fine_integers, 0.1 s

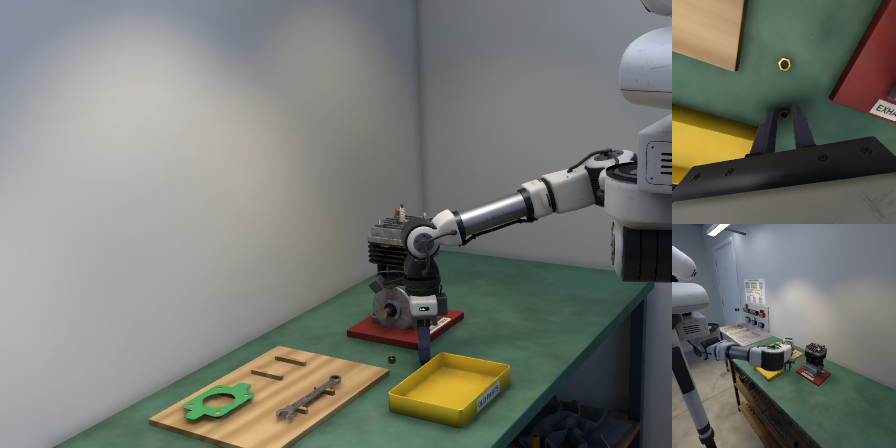R 686 -140 25, 0 1 -100, 52 -86 -1, 22. Base. Camera -61 1241 680, 54 -80 -25, -84 -55 -6
68616,-14014,2459,-30204,-8434,14,2205,0,0,0

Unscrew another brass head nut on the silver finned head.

68526,-14061,7759,-31151,-3605,0,2205,-9,1,-1
